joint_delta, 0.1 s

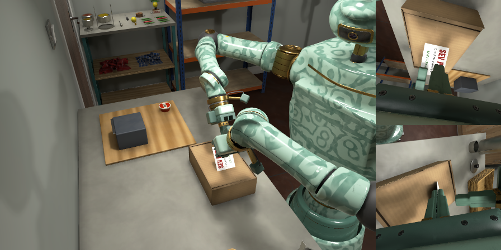R joints 112 66 -101 132 117 -55 -92, 417 -135 983, 15 62 -77, 16 75 64, 0. L joints 99 15 -82 96 -102 77 -45, 458 -96 997, -8 -56 -83, 98 -20 3, 0. Torso joints 261. Base. Camera 857 437 1575, -38 -72 -58, -87 49 -4

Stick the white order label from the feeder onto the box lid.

R480518495502486508478501 L484485484503477481527500 B500500500
